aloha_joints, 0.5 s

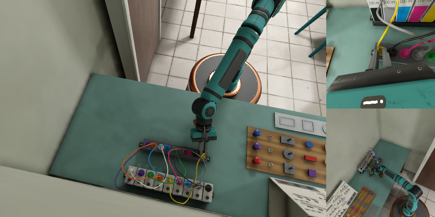R joints -3 2 114 47 37 109, 755 132 68, 51 46 -72, 67 -74 0, 12. Camera 1042 87 1002, -35 -23 -91, -59 81 2
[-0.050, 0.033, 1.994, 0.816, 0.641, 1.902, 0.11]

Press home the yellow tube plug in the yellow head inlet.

[-0.050, 0.031, 1.989, 0.796, 0.651, 1.923, 0.24]
